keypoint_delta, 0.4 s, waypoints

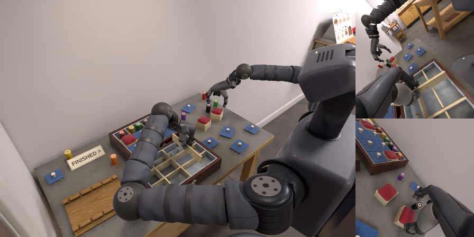R 207 664 1012, 0 100 0, -89 1 45, 68, tips 15 5 124, 24 89 126, 6 89 125, -10 40 66, -22 39 59. L 38 659 687, 0 100 -5, -77 -3 -63, 0, tips 15 -38 124, 25 -53 126, 6 -54 125, -10 -42 56, -22 -41 51. Base. Camera 776, 0 60 80, 100 0 0

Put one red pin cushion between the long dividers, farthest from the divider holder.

R512522516496500505502498498t500500500i500500500m500500500r501500500l501500501 L522511512500499499500499500t501489496i498507497m500504498r500500500l501500501 B500500500
